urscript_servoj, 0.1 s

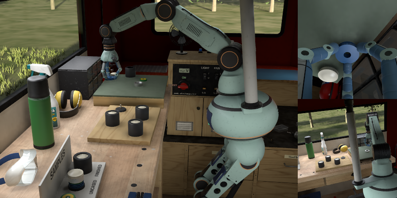R joints 16 44 65 2 64 -16, 593 -174 75, 0 -1 -100, 100 -1 0, 37, tips 0 -26 146, 23 14 146, -23 14 146. Torso joints 275. Base. Camera 184 1693 609, 10 -94 -33, -99 -11 0
servoj([0.2788, 0.7647, 1.1286, 0.0332, 1.1169, -0.2814])
rq_move(188)
set_thumb([0.000, -0.026, 0.146])
set_index([0.023, 0.014, 0.146])
set_middle([-0.023, 0.014, 0.146])
set_torso([0.275])
set_base([0.000, 0.000, 0.0000])

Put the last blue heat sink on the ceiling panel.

servoj([0.2787, 0.7555, 1.1234, 0.0332, 1.1322, -0.2810])
rq_move(214)
set_thumb([0.000, -0.018, 0.143])
set_index([0.012, 0.007, 0.142])
set_middle([-0.012, 0.007, 0.142])
set_base([0.000, 0.000, 0.0001])
